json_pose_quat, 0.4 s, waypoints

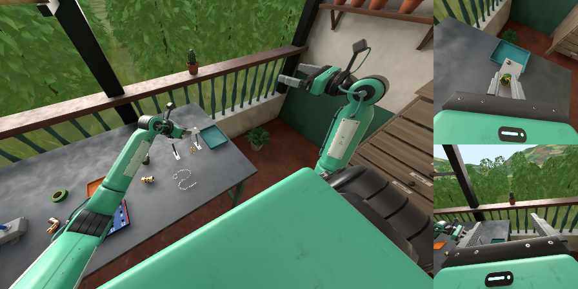R 449 -510 1245, 97 20 -12, 20 -98 4, 110. L 659 -152 947, 25 -68 -69, -94 -34 0, 24. Camera 122 -39 1470, 56 -30 -77, -47 -88 0
{"right": {"position": [0.449, -0.510, 1.245], "rotation": [0.055, -0.742, -0.088, -0.663], "gripper": 0.110}, "left": {"position": [0.659, -0.152, 0.947], "rotation": [0.225, 0.753, -0.528, 0.322], "gripper": 0.024}}

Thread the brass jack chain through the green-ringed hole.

{"right": {"position": [0.448, -0.509, 1.245], "rotation": [0.054, -0.741, -0.088, -0.663]}, "left": {"position": [0.659, -0.152, 0.945], "gripper": 0.021}}
